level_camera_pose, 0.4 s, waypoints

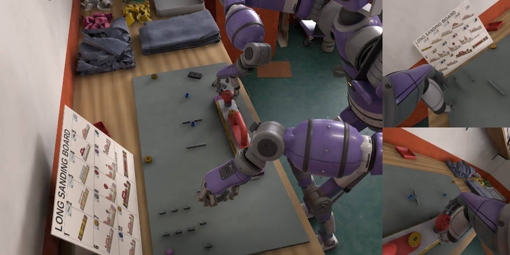R 76 822 1011, 0 100 -2, -77 1 64, 40, tips 14 18 124, 24 72 125, 6 72 125, -10 43 56. L 24 755 520, 0 100 0, 98 0 19, 38, tips 15 -20 124, 24 -73 125, 6 -73 125, -10 -40 66. Base. Camera 915, -5 70 72, 100 7 0
R519706503500600498423501564040t500500500i500500500m500500500r500500500 L506689380500600500598500519038t500500500i500500500m500500500r500500500 B500500500

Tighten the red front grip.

R519706503500600500454500589025t503519496i499492498m500493498
